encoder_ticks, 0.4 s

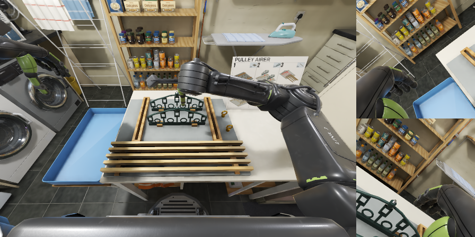R joints 85 22 -74 115 37 -102 80, 500 -19 233, 27 -1 -96, 96 0 27, 84, tips 15 -3 124, 21 95 125, 4 97 125, -12 97 122, -28 98 106. L joints 78 75 -38 108 80 -97 27, 438 396 329, 1 0 -100, -100 0 -1, 84, tips 15 3 124, 21 -95 125, 4 -97 125, -12 -97 122, -28 -98 106. Torso joints 401. Base. Head 0 50. Camera 99 2 546, 64 0 -77, 0 -100 0
3011,2293,1209,3359,2473,890,2954,84,15,-3,124,21,95,125,4,97,125,-12,97,122,-28,98,106,2938,2902,1614,3273,2962,950,2351,84,15,3,124,21,-95,125,4,-97,125,-12,-97,122,-28,-98,106,401,0,0,2048,2048,2615

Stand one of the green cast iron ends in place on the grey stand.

2959,2258,1146,3342,2397,914,3000,50,15,17,125,21,79,126,4,79,125,-12,80,122,-28,81,109,2867,2821,1564,3334,2810,1070,2466,50,15,-16,125,21,-79,126,4,-79,125,-12,-79,122,-27,-79,109,403,0,0,2048,2048,2615
